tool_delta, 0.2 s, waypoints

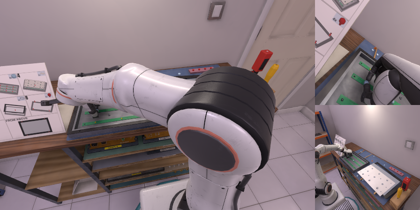R -298 519 461, -1 100 4, -19 -4 98, 1, tips 24 50 155, 26 82 157, 9 62 94, -14 59 84, -31 58 76. Base. Head -11 46. Camera 538, 0 72 70, 100 0 0

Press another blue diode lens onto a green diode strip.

R500500502500500500499t501507497i501493497m500501497r500501498l500501498 B500500500
